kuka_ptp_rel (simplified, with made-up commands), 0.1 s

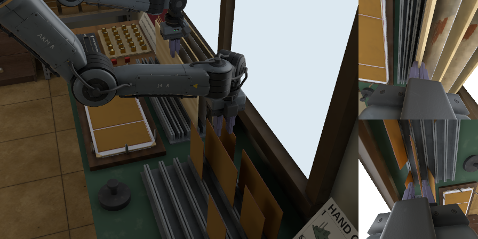R joints 26 4 0 61 -45 -85 133, 553 -228 246, 0 0 -100, -100 0 0, 24. L joints 26 1 4 53 6 -79 80, 565 281 201, 0 0 -100, 100 1 0, 6. Torso joints 756. Base. Camera 165 -1049 1021, 23 74 -64, 95 -30 0

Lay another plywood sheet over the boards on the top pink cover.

R: PTP_REL {A1 0.05, A2 0.00, A3 -0.03, A4 -0.05, A5 0.03, A6 0.03, A7 -0.01}
L: PTP_REL {A1 -0.21, A2 0.02, A3 -0.09, A4 0.99, A5 0.12, A6 -0.77, A7 -0.06}
L: GRIP(0.2)
